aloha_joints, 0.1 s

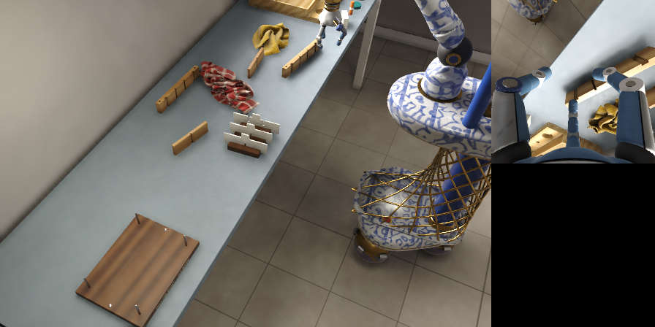R joints -2 34 -23 95 16 54 -35, 529 -125 122, -2 1 -100, 99 13 -2, 70, tips 0 -46 147, 36 21 147, -36 21 147. Torso joints 579. Base. Camera 213 1507 1232, 25 -60 -76, -92 -38 -1
[-0.028, 0.602, -0.396, 1.664, 0.273, 0.950, -0.605, 0.49, 0.000, -0.046, 0.147, 0.036, 0.021, 0.147, -0.036, 0.021, 0.147, 0.579, 0.000, 0.000, 0.000]

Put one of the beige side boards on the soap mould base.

[-0.064, 0.760, -0.452, 1.477, 0.371, 0.996, -0.367, 0.32, 0.000, -0.034, 0.145, 0.018, 0.011, 0.142, -0.018, 0.011, 0.142, 0.582, 0.000, 0.000, 0.000]
